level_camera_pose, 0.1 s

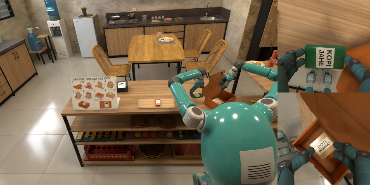R 659 831 1319, -36 93 11, 21 -3 98, 40, tips 0 -29 146, 12 28 147, -12 28 147. L 462 901 1328, -1 99 10, 99 0 16, 85, tips 0 54 146, 12 -48 147, -12 -48 147. Base. Camera 1813, -3 54 84, 100 6 0
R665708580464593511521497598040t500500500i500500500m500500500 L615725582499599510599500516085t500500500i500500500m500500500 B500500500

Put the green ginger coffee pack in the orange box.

R672712584467593516545501589040m500501500 L615725582499599510599500516070t500489500i500508500m500508500
